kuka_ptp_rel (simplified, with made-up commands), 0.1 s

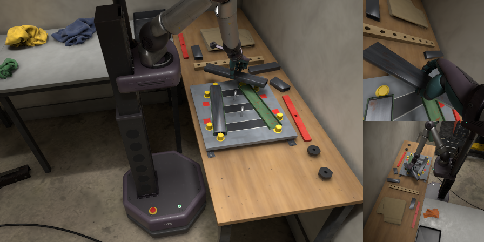R joints 35 50 38 124 -14 -5 -48, 435 84 951, -4 -4 -100, 65 76 -6, 44, tips 15 17 125, 24 76 125, 6 77 125, -10 42 56, -22 42 51. Torso joints 829. Base. Camera 48 -1070 1804, 6 71 -70, 99 -14 -6

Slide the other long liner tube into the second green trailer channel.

PTP_REL {A1 0.80, A2 -0.63, A3 -1.15, A4 -0.43, A5 1.27, A6 -0.27, A7 1.27}
GRIP(29.3)
